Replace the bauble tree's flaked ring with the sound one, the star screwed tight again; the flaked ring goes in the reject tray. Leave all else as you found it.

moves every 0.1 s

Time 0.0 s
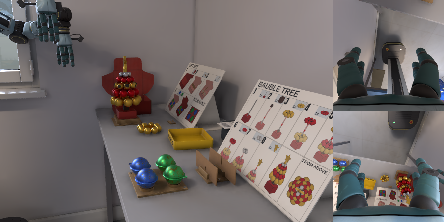C515 R396503520500600500451500587112t519434631i519566631m481566631r481434631e382424449 L381533601500600500549500413112t519566631i519434631m481434631r481566631e314497633

R499499500 L499499500
B501498502
B505491508
B510482516
R501501498 B515472525
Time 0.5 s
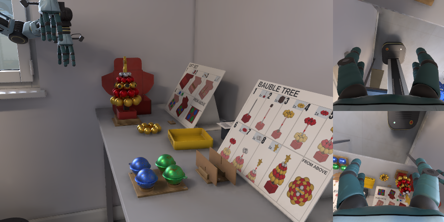C515 R399502521500600500449500586112t519434631i519566631m481566631r481434631e387424449 L382532602500600500551500414112t519566631i519434631m481434631r481566631e315497631

L503501497 B520464532
B525457539
B529451545
B532446549
B534442553
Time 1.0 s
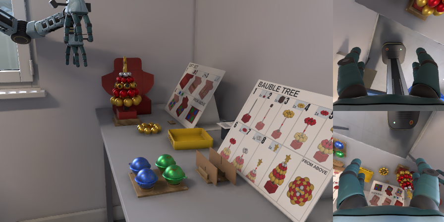C515 R424503524500600500436500577112t519434631i519566631m481566631r481434631e420424451 L395533601500600500564500423112t519566631i519434631m481434631r481566631e323497621

B535440555
B536439556
B536439555
B535441554
B533445551
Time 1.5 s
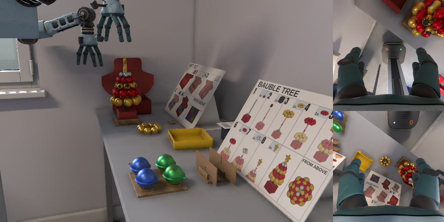C515 R454503533500600500422500563112t519434631i519566631m481566631r481434631e465424461 L410533603500600500578500437112t519566631i519434631m481434631r481566631e335497608

B530450546
B526455541
B521462535
B517470527
B512479519
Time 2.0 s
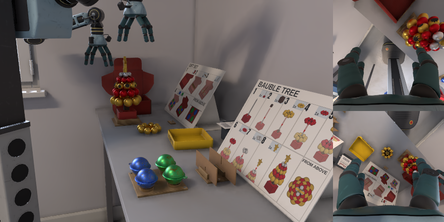C515 R472503542500600500415500552112t519434631i519566631m481566631r481434631e494424473 L420533606500600500585500448112t519566631i519434631m481434631r481566631e344497601

B507488511
hold
hold
hold
hold
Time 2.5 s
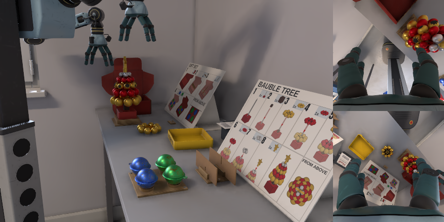C515 R472503543500600500414500551112t519434631i519566631m481566631r481434631e498424475 L419533606500600500586500449112t519566631i519434631m481434631r481566631e346497600

hold
hold
R502499499
R506497499501500500500
R514494498503501499500e501503488
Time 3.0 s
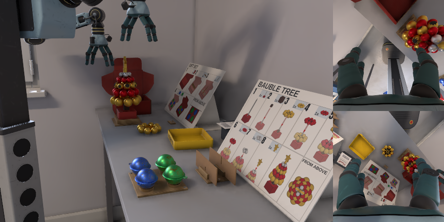C515 R474503544500600500414499551112t519434631i519566631m481566631r481434631e498424474 L420533606500600500586500449112t519566631i519434631m481434631r481566631e346497600

R525491497505502499500e500504480
R536488495506502499500e500507473
R544487493507502500500e501513467
R550488490508501501500e502519463
R552491487509499502500e503526461
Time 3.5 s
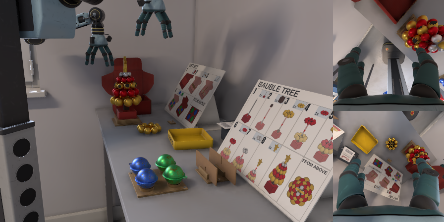C515 R491498541499599511415493553112t519434631i519566631m481566631r481434631e499429462 L420533606500600500586500449112t519566631i519434631m481434631r481566631e346497600

R551495484510497503500e504534461
R546502484511494504500e505542465
R539510487511490505500e507550472
R529519494511484506500e509555482
R518526503511478506500e512558496
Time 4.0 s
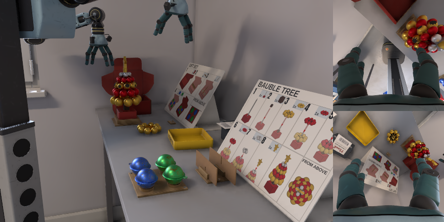C515 R509501537487596526410478538112t519434631i519566631m481566631r481434631e501448448 L420533606500600500586500449112t519566631i519434631m481434631r481566631e346497600

R505531514510472505500e514558509
R493533525510467503500e517559523
R483532535509462500500e517557538
R475528542508459497500e516540547
R470522546506456493500e515524556
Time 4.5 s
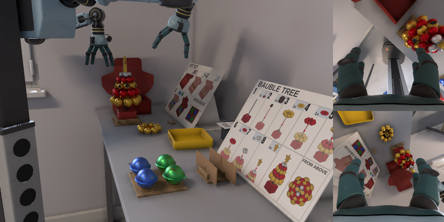C515 R505514549470591527405472486112t519434631i519566631m481566631r481434631e507471457 L420533606500600500586500449112t519566631i519434631m481434631r481566631e346497600

R469516545504455489500e513507561
R471510542502455486500e509499561
R476505537501457483500e506488558
R483501532499460482500e502482554
R490498526498464481500e499478549
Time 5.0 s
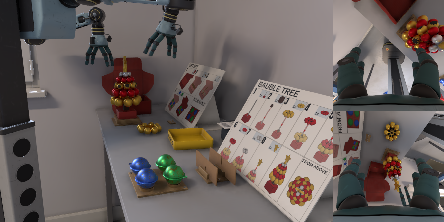C515 R495518566477597510428490431112t519434631i519566631m481566631r481434631e511470481 L420533606500600500586500449112t519566631i519434631m481434631r481566631e346497600

R496494521497469481500e496475541 Le500497501
R500493516497474482500e495474533
R503492511497480484500e495478525
R504492508497485488500e495481519
R503494504498490492500
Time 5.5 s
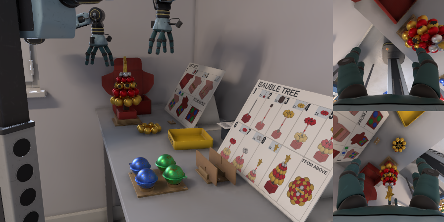C515 R496516572497600501454499411112t519434631i519566631m481566631r481434631e509461495 L420533606500600500586500449112t519566631i519434631m481434631r481566631e346497600

R501496502499495495500
hold
hold
R499499499500500500500
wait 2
Rt500505500i500495500m500495500r500505500 L499495499500506500500t500492500i500509500m500509500r500491500
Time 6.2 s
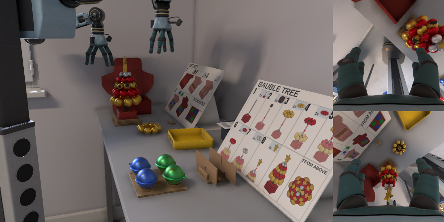C515 R497515572500600500457500410112t519434631i519566631m481566631r481434631e509459496 L420533606500600500586500449112t519566631i519434631m481434631r481566631e346497600

L499488499500514500500t500488500i500512500m500512500r500488500e499484508
Rt500505500 L500477499500528500500t500489500i500511500m500511500r500489500e498466515
Rt500504500i500496500m500496500r500504500 L501467499500541500500t500489500i500511500m500511500r500489500e498450519
Rt500507501i500489502m500489502r500511502 L504459497500552500500t500489500i500511500m500511500r500489500e502446517
Rt500501500i500498500m500498500r500502500 L508456495500558500500t500489500i500511500m500511500r500489500e509449512
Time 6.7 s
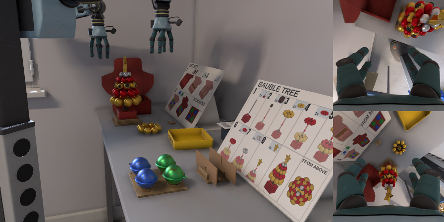C515 R497515572500600500457500410096t519444632i519556632m481556632r481444632e509459496 L421522606500600501551501414078t519546631i519452631m481452631r481548631e346483606

Rt500507501i500489502m500489502r500511502 L518461491499561500500t500489500i500511500m500511500r500489500e519461506
Rt500498500i500503499m500503499r500497499 L527469488499563500500t500489500i500511500m500511500r500489500
L536482485499563500500t500489500i500511500m500511500r500489500
Rt500496499 L541491482500563500500t500488500i500511500m500511500r500489500
L544498481500563499500t500495500i500512500m500512500r500488500
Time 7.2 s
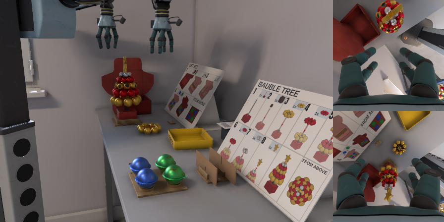C515 R497515572500600500457500410099t519442632i519557632m481557632r481443632e509459496 L434512601499600500463500407045t519529631i519468632m481468632r481532632e358471606

L545502481500562499500t500494500i500505500m500505500r500495500
R498499499 L543504481500560499500i500505500m500505500r500495500
L539505483500555499500t500493498i500508498m500508498r500492498
L529504486500542499500t500499499i500502499m500502499r500498499
L519503491500529499500t500501500i500501500m500501500r500499500
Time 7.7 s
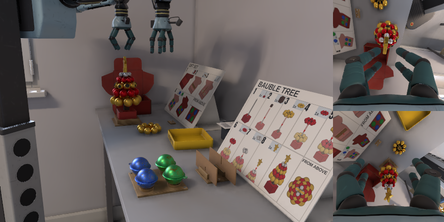C515 R497515572500600500457500410100t519442631i519558631m481558631r481442631e509459496 L451513594499600500408499460031t519524630i519476631m481476631r481524631e375469599

L510501495500516498500t500502501
L504500498501508499500
hold
L499500499
L499500499500500499500
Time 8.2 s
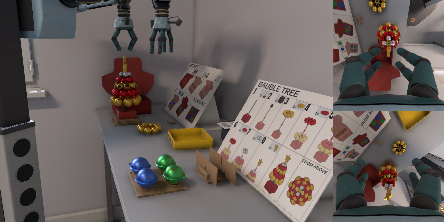C515 R497515572500600500457500410100t519442631i519558631m481558631r481442631e509459496 L453514593500600500405500470034t519525631i519475631m481475631r481525631e377468598

hold
hold
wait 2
R498499499 L497499499
R497499499 L496499499
hold
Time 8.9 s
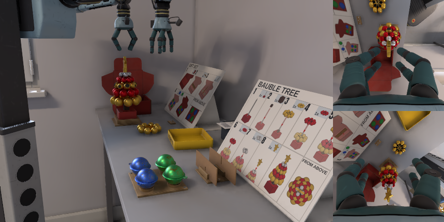C515 R497515572500600500457500410100t519442631i519558631m481558631r481442631e509459496 L453514593500600500405500470034t519525631i519475631m481475631r481525631e377469598

R497498499
hold
hold
hold
L498503499500501500500t500499500i500501500m500501500r500499500
L498508500500502500500t500495499i500507498m500507498r500493498
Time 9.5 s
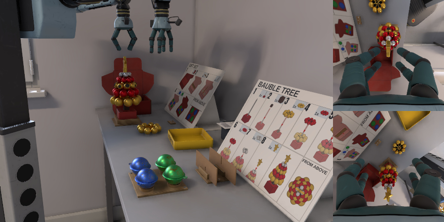C515 R496515572500600500457500410100t519442631i519558631m481558631r481442631e509459496 L453514593500600500405500470033t519525631i519475631m481475631r481525631e376469598

L498518501500504500500t500499500i500501500m500501500r500499500
L498526501500505500500t500495499i500508498m500508498r500492498
L498530501t500500501i500499501m500499501r500501501
L499528500
L498522499t500502500
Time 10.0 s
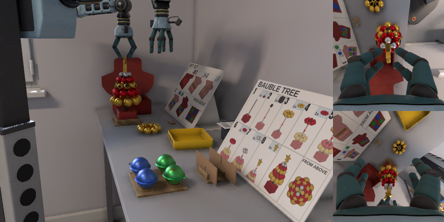C515 R496515572500600500457500410100t519442631i519558631m481558631r481442631e509459496 L453524593500600500403500475026t519522631i519479631m481479631r481521631e376473598

L499516499
L498509499i500499500m500499500r500501500
L498504500
hold
Lt500496500i500505500m500505500r500495500
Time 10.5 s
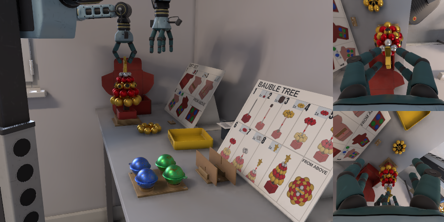C515 R496515572500600500457500410100t519442631i519558631m481558631r481442631e509459496 L453528593500600500403500475029t519523631i519478631m481478631r481522631e376475598

hold
Lt500496500i500505500m500505500r500495500
Lt500496500i500505500m500505500r500495500
Lt500496500i500505500m500505500r500495500
Lt500496500i500505500m500505500r500495500
